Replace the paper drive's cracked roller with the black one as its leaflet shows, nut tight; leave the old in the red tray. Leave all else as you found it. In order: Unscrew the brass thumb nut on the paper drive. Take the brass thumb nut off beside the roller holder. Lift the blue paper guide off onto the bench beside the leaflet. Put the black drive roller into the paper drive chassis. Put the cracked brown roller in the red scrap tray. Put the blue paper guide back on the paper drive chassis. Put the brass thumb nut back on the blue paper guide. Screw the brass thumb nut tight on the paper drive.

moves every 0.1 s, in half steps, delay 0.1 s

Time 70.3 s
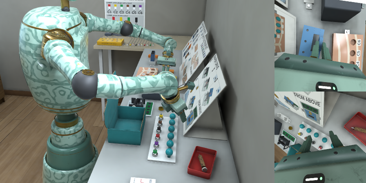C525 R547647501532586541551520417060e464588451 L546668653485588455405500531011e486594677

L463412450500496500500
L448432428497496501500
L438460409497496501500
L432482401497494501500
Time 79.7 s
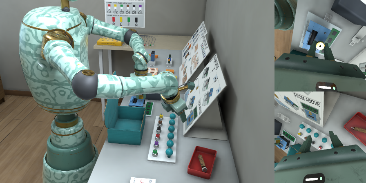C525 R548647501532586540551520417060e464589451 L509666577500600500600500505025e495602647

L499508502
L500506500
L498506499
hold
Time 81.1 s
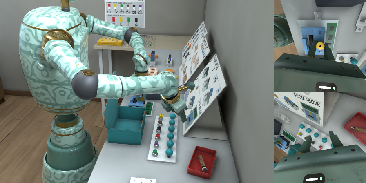C525 R548647501532586540551520417060e465589451 L509668577500600499584500445025e496598646

L496502500501616498500
L496502500501616498500
L496502500501618498500
L496502500501618498500
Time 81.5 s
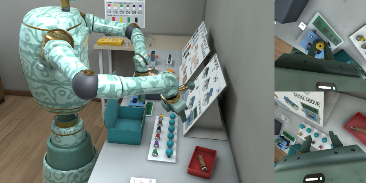C525 R548647501532586540551520417060e465589450 L510668577500600500526500404025e497593645

L496502500501616498500
L496502500501616498500
L496502500501618498500
L496502500501618498500
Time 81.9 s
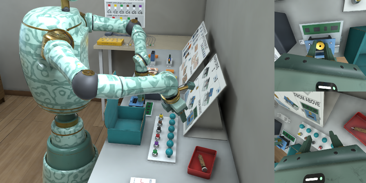C525 R548647501532586540551520417060e465589451 L510668577500600500438500422025e498586643

L496504500501616498500
L496504500501616498500
L496504500501616498500
L496504500503616499500
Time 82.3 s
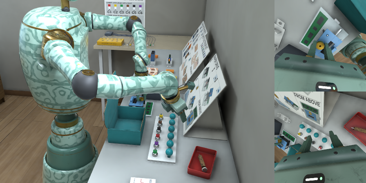C525 R548647501532586540551520417060e465589451 L510668577500600499402500482025e499582641

L496504500503616499500
L496504500501618498500
L496504500501616498500
L496504500501618498500
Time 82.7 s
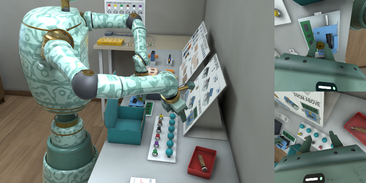C525 R548647501532586540551520417060e465589451 L509668577500600499427500568025e499577639

L496504500501618498500
L496504500501616498500
L496504500501616498500
L496504500501618498500
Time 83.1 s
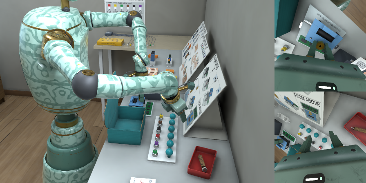C525 R548647501532586540551520417060e465589451 L509668577500600499491501600025e499574637

L496504499503612499500
L496504499502590501500
L496504499500564500500
L496504499500536500500
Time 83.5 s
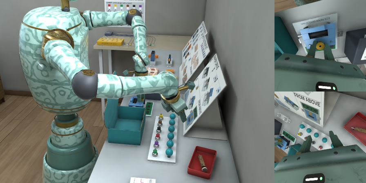C525 R548647501532586540551520417060e465589451 L510668577500600500558500582025e499571635

L496504499500516500512
L496504499500498500500
L496504499500482500500
L496504499500444500500
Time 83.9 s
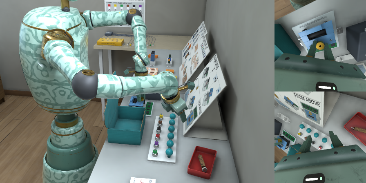C525 R548647501532586540551520417060e464589451 L510668577500600499562500579025e499571635

L496504499500406500500
L496502499500388500500
L498500499499384502500
L500500500497384501500
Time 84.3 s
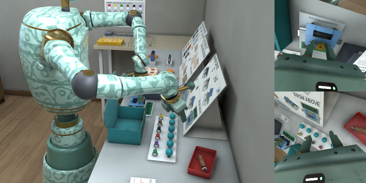C525 R548647501532586541551520417060e464589450 L509669577500600500493500600037e499574636

L501498503500384500500
L499498502500384500500
L498498499500384500500e500522513
L500500500498384499500
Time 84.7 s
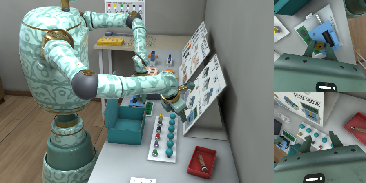C525 R548647501532586540551520417060e464589450 L509668577500600500428500570037e499576638

L500500500498384499500
L499500502498384499500
L499500502500386500500
L498498499499386502500
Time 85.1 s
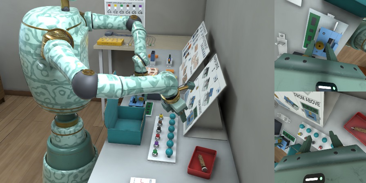C525 R548647501532586541551520417060e465588451 L509669577500600500401500483037e499582641

L500498500499386502500
L500500500500384500500
L500500500500384500500
L497500501500384500500
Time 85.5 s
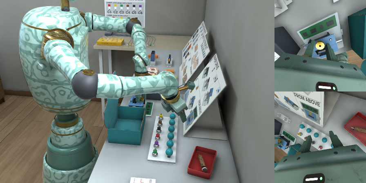C525 R548647501532586540551520417060e464588451 L509669577500600500446500416037e498587643

L499498502500384500500
L500500500500384500500
L500500500500384500500
L498500499500384500500
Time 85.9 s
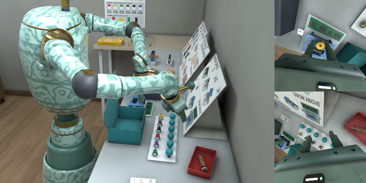C525 R548647501532586540551520417060e464588451 L509669577500600500516500401037e497591644

L498500499498384499500
L500500500498384499500
L499498502500386500500
L499498502499386502500
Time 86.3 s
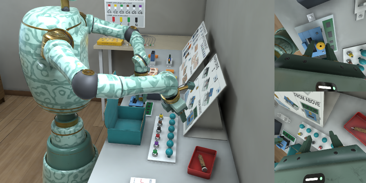C525 R548647501532586540551520417060e464588451 L509669577501600499584499446037e496597646

L500500500499392502500
L500500500500430500500
L498500499500474500500
L498500499500496500500
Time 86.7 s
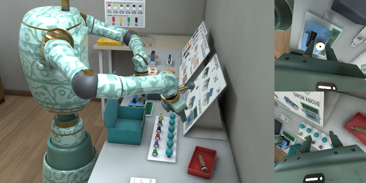C525 R548647501532586540551520417060e464588451 L509668577501600500600499505037e494603647

hold
hold
L499498502500504500463
L500498500500510500500
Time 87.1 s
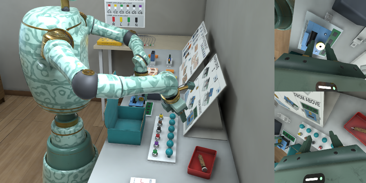C525 R548647501532586540551520417060e464588451 L509669577500600500600500505036e494603647

L497498501500536500500
L498500499500568500500
L498500499501594498500
L496500499501608498500
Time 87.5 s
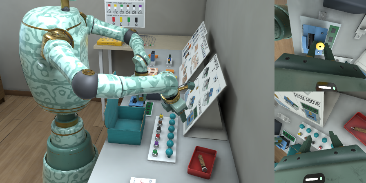C525 R548647501532586540551520417060e465588451 L509669577500600500596500472026e495601647

L496500500501614498500
L496500500500616500500
L497500501503614499500
L497500501501614498500
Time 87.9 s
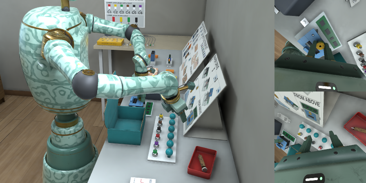C525 R548647501532586540551520417060e465588451 L509669577500600499545499411025e497595646

L497500501501616498500
L496500500503616499500
L496500500503616499500
L496500500503616499500
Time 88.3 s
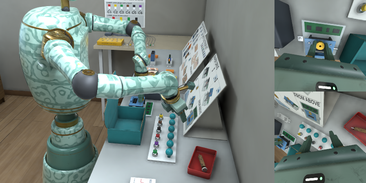C525 R548647501532586540551520417060e464588451 L509669577501600500465500406025e498588644

L496500500503616499500
L496500500503614499500
L496500500501614498500
L496500500501616498500
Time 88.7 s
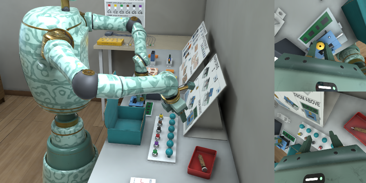C525 R548647501532586540551520417060e465588451 L510669577500600500407500463025e499583642

L496500500501616498500
L496500500503616499500
L496500500503616499500
L496500500501614498500
